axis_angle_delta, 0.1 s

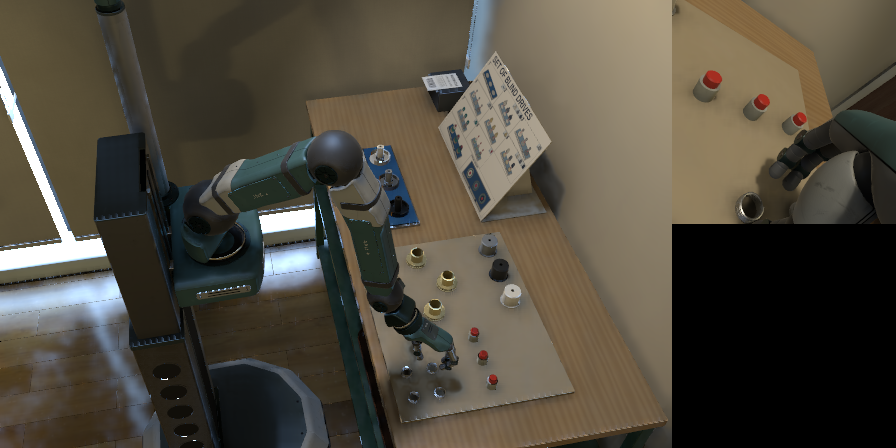R 490 -235 59, 0 0 -100, 86 -50 0, 38, tips 15 20 125, 24 74 126, 6 73 125. Base. Camera 120 -1072 1434, 13 68 -72, 98 -20 -1

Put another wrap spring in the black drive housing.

position: -0.1 -0.2 -0.6; rotation: 0.19 0.03 -0.98 0.5; thumb: 0.0 0.0 0.0; index: 0.0 0.1 0.0; middle: 0.0 0.1 0.0
